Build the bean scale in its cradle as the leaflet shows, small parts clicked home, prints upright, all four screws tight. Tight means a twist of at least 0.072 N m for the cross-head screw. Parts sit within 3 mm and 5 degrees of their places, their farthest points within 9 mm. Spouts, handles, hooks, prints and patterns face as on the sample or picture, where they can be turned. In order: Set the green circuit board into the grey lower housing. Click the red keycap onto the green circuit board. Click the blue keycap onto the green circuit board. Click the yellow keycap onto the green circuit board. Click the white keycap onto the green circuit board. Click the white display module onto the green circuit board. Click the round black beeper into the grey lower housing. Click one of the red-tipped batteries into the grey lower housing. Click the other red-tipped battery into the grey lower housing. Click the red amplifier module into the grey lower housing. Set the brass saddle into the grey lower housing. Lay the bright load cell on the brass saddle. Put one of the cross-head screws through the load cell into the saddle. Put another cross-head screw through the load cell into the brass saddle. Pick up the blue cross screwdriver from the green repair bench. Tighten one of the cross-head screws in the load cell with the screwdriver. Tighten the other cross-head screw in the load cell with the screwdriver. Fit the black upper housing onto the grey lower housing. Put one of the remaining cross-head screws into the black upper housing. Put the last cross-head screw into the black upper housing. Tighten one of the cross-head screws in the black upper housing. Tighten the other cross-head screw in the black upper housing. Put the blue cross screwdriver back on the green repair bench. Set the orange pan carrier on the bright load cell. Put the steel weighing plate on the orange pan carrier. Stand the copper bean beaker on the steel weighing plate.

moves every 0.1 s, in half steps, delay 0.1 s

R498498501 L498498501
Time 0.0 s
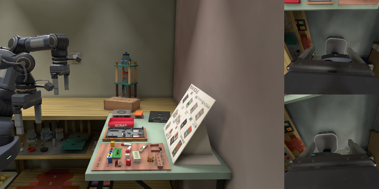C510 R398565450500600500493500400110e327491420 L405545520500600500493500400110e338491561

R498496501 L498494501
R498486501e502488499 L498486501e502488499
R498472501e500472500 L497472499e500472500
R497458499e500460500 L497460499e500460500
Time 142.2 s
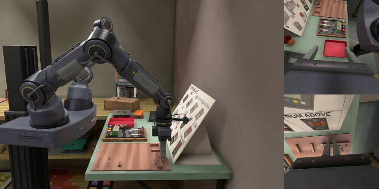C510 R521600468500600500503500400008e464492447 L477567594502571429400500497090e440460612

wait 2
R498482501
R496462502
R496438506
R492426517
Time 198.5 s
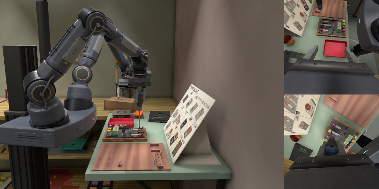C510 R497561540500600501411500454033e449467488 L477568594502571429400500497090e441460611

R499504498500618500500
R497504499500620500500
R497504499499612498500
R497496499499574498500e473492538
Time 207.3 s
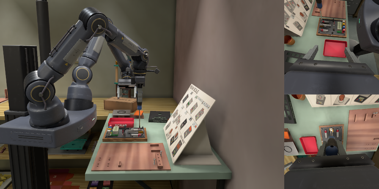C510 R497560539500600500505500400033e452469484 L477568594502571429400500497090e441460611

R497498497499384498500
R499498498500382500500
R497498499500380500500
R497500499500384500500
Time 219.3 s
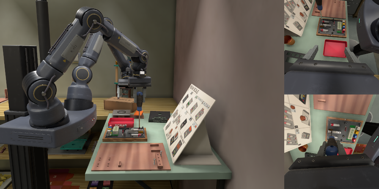C510 R497562540500600501401500488033e446465493 L477568594502571429400500497090e441460611

R499504498500610500500
R497496499500570500500
R497490499499522498500
R497488499499462498500
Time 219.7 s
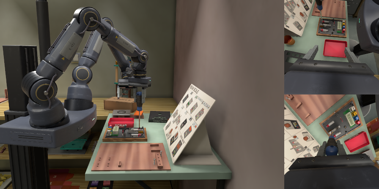C510 R497561540500600501412500547033e442464499 L477568594502571429400500497090e441460611

R497492499500418500500
R498496496500396500500e525506463
R498498496500390500500
R498498496500392500500
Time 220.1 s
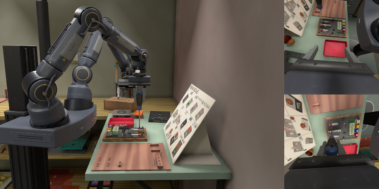C510 R497560540501600500400501492033e444464495 L477568594502571429400500497090e441460611

R497498499500390500500
R497498499500390500500
R497498499500388500500
R498498496500390500500
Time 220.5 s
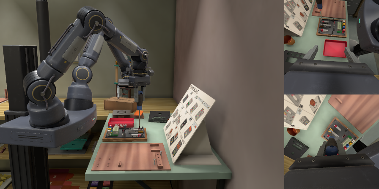C510 R497560540500600500435500424033e448466489 L477568594502571429400500497090e441460611

R498500496500388500500
R497500499500390500500e525520472
R497498499500390500500
R499498498500390500500
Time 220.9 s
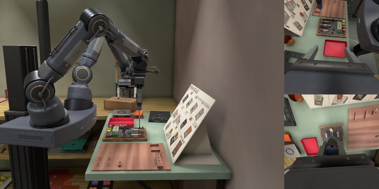C510 R497560540500600500509500400033e452469483 L477568594502571429400500497090e441460611

R497498499500392500500
R497498499500392500500
R497500499499396498500
R498504496499432498500
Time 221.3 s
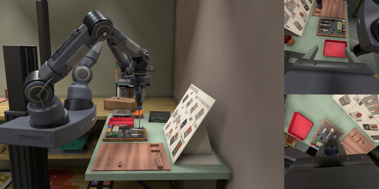C510 R497560540500600500569500427033e456473479 L477568594502571429400500497090e441460611

R497506499500474500500
R497508499
R497508499
R499506498
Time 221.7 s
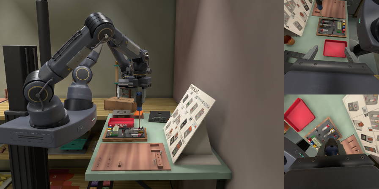C510 R497562540499600500587500452033e458475478 L477568594502571429400500497090e441460611

hold
hold
R499504498501532497500
R498504496501564497500
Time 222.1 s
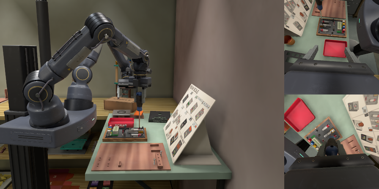C510 R497562540499600500587500451033e458475478 L477568594502571429400500497090e441460611

R498504496501582497500e490490511
R499504498499582498500
R499504498499584498500
R499504498501582497500
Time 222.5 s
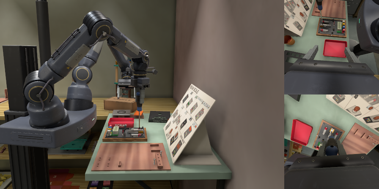C510 R497562540499600500548500412033e456473480 L477568594502571429400500497090e441460611

R497504497501582497500
R499504498501580497500
R499504498499564498500
R497498499500480500500
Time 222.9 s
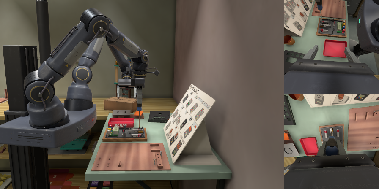C510 R497562540499600500495500400033e453470483 L477568594502571429400500497090e441460611

hold
hold
hold
hold
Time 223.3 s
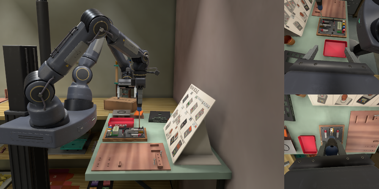C510 R497562539499600500510500401033e453470483 L477568594502571429400500497090e441460611

R499502498500514500500
R499504498500526500500
R499504498500522500500
hold
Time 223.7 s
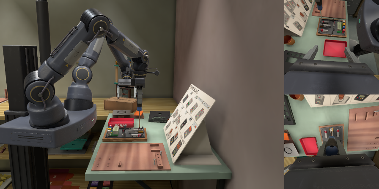C510 R497562540499600500500500400033e453470484 L477568594502571429400500497090e441460611

hold
hold
R497504497499506498500
R497504497499510498500
hold
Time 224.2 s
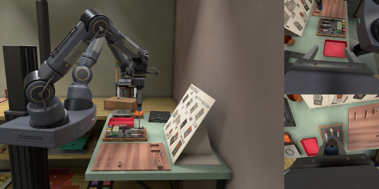C510 R497562540499600500497500400033e453469484 L477568594502571429400500497090e441460611

hold
R499504498500492500500
R499502498500484500500
R498492496500484500500
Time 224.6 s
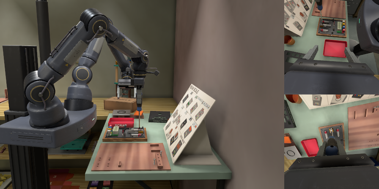C510 R497562540500600500494500400033e452469484 L477568594502571429400500497090e441460611

R498480496 L500500500502500499500
R496468495 L510506502508500499500
R493464490 L526516509517502499500
R482466458500502500500 L552534519532504499500
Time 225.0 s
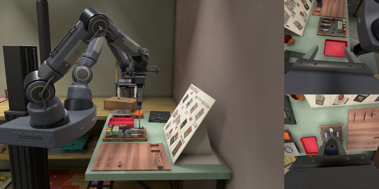C510 R497558539499600500502500400033e452469483 L478568594503572431400501497090e441460611

R468472422500506500500 L577550527545506498460
R457476392 L595560533556508498460
R454478385500506500500 L603562536560508498460
R453480381e430470419 L607562541564508496500
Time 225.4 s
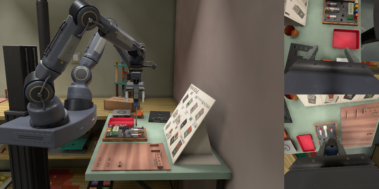C510 R492553526500600500500500400033e443462473 L492578599501588453400501501090e450462608

R452484385500504500500 L600558539560508498462e594538420
R452488384 L579554531548508499500e585542424
R451490382 L558550523536506497500
R451492382498498501500 L528540514519502498500
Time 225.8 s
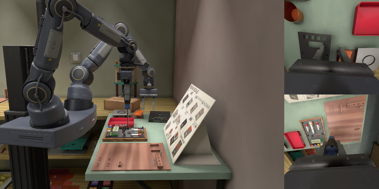C510 R482550502500600501497501400033e427456457 L512590607500600491400500508050e468469594

R451496382498496501500 L507530506508500499500
R454498385500496500500 L498516501
R453502383500496500500
R454504385498496501500
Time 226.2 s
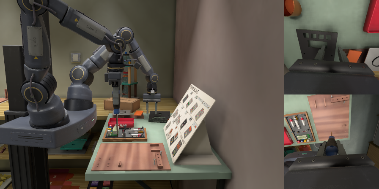C510 R472549478500600501499501400033e408454450 L516597608500600500400500509042e474474590

R453508383498496501500
R456508388
R460508402500498500500
R470504426
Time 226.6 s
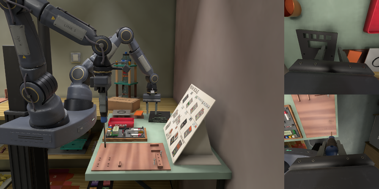C510 R463550455500600501502501400033e395453449 L516597608500600500400500509042e474474590

R480502454497498499500
R490500478
hold
hold
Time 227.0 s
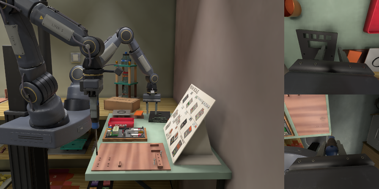C510 R459551443500600500503500400033e391453450 L516597608500600500400500509042e474474590

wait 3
L499498503
R499500503
hold
R498498501 L498500501
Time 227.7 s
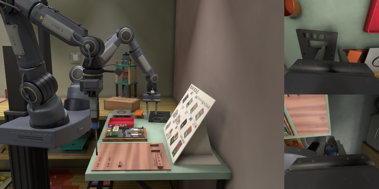C510 R459551443500600500503500400033e391453450 L516597609500600500400500509042e474474590

hold
L498502501
L499510498
L498522496
L498526496
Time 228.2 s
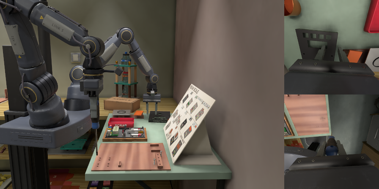C510 R459551444500600500503500400033e391453450 L516598609500600500400500509042e474475591

L497524499
L498514501
hold
hold
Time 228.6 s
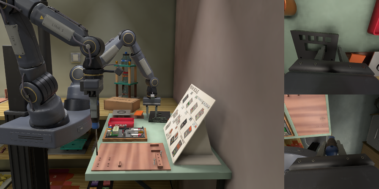C510 R459551444500600500503500400033e391453450 L516603608500600500400500509042e477478591

L497498499500500500476
hold
hold
hold
hold
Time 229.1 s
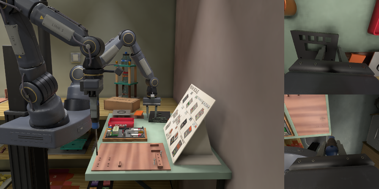C510 R459551444500600500503500400033e391453450 L516603608500600500400500509034e477478591

hold
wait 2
L498484501
L498466501
L498444501
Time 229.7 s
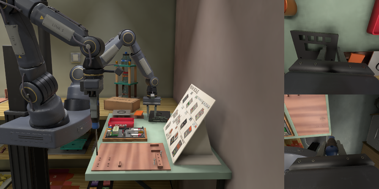C510 R459551444500600500503500400033e391453450 L516601608500600500400500509033e477477591

L495428498500502500500
L485424487500510500500e452452486
L468436472500520500500
L444454450502536499500
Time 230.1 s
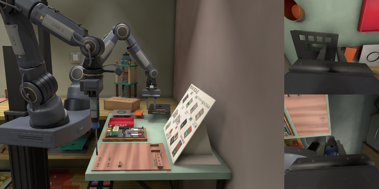C510 R459551444500600500503500400033e391453450 L514587606500600500401500513033e469469590

L423470433502550499500
L414480422500558500500
L415486419500558500500
L421490423500558500500
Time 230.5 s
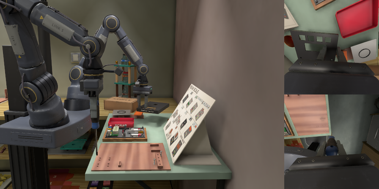C510 R459551444500600500503500400033e391453450 L499581593501600500412500547033e455459588

L425494423500558500500e458478488
L428496424500558500500
L432500423500556500500
L433506422500556500500
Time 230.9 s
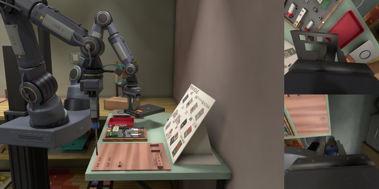C510 R459551444500600500503500400033e391453450 L484581577501600500439500579033e446455586

L439510424500556500500
L442512423498556501500
L447516423498554501500
L453524433500548500500
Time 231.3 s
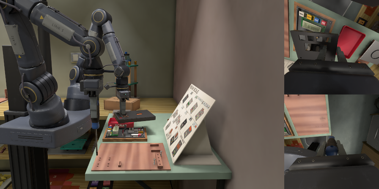C510 R459551444500600500503500400033e391453450 L472583561500600500475500597033e444453581

L466532452500536500500
L480532474498520501500
L492526491
L498514501
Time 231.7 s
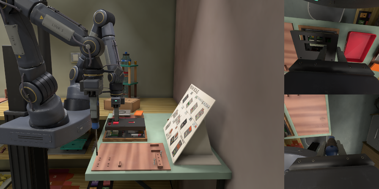C510 R459551443500600500503500400033e391453450 L466589552500600500497500600033e449456570

hold
hold
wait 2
L498498501499500498500
hold
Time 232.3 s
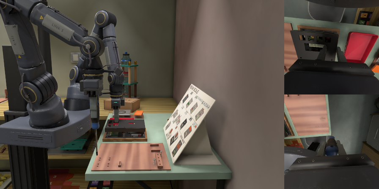C510 R459551443500600500503500400033e391453450 L466591552500600500497500600033e451457568

hold
hold
L498502501
L498506501
L498508501
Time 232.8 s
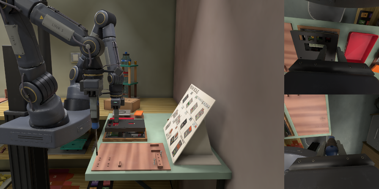C510 R459551443500600500503500400033e391453450 L466591552500600500497500600033e451457568

L498510501
L498510501
L499510503
L499510503
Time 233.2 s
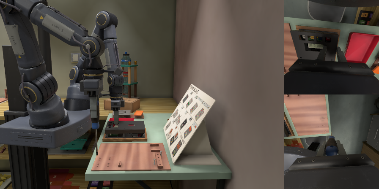C510 R459551443500600500503500400033e391453450 L465593552500600500497500600033e453458566

L498510501
L498510501
L500510500
L498510501
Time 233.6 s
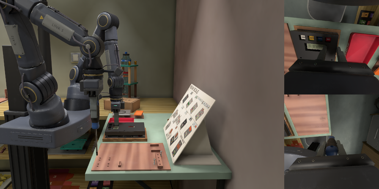C510 R459551443500600500503500400033e391453450 L465595552500600500497500600033e455460563

L498508501
hold
L498498501
hold
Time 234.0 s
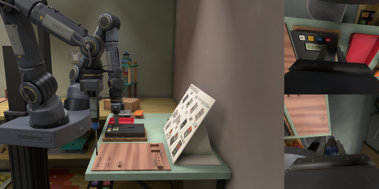C510 R459551443500600500503500400033e391453450 L465597552500600500497500600033e457461562

hold
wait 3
L498500501500500500510
L498500501499500498508
hold
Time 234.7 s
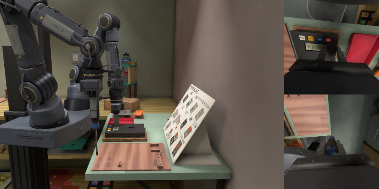C510 R459551443500600500503500400033e391453450 L465597552500600500497500600033e456461562

hold
L500496500
L500482500
L504468494500496500500
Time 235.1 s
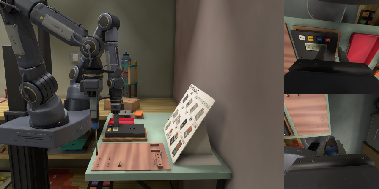C510 R459551443500600500503500400033e391453450 L466596552501600500497500600041e456461561

L520464461500480500500
L540470422500466500500
L552476394498456501500
L556482384498450501477
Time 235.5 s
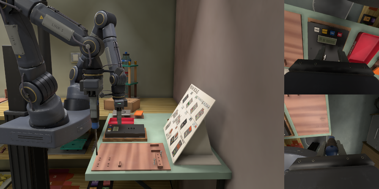C510 R459551444500600500503500400033e391453450 L471590541501600500481500598041e452458563

L559486380500448500500
L560488378500446500500e503530416
L558492383498448501500e502536419
L560494382497448499500
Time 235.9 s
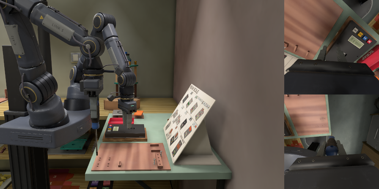C510 R459551443500600500503500400033e391453450 L483587516500600500446500584026e452463549

L560498382499450498500
L561502380499450498500
L560506382497448499500
L562508382497448499500
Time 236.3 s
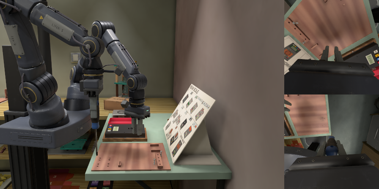C510 R459551443500600500503500400033e391453450 L496587491500600501419500559018e453473532

L561510384497448499500
L559514389499452498500
L554520403499458498500
L542526421497466499500
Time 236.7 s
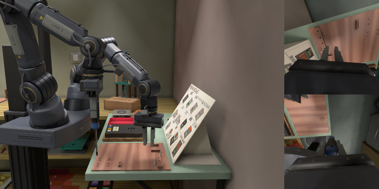C510 R459551443500600500503500400033e391453450 L508590467500600501404500527018e457492517

L526528454497478499500
L510528483
L502516499
hold
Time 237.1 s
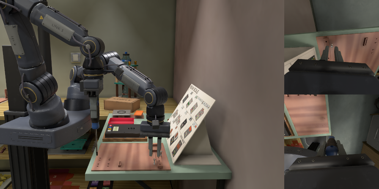C510 R459551443500600500503500400033e391453450 L512596459500600500401500514018e461509512

hold
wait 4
L500496504
hold
L500498504
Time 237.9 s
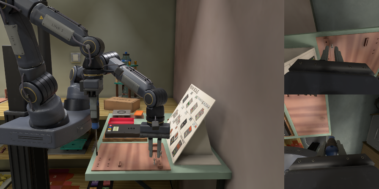C510 R459551443500600500503500400033e391453450 L512597459500600500401500515018e462509512

hold
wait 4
L496508502
L496516500
L496520502
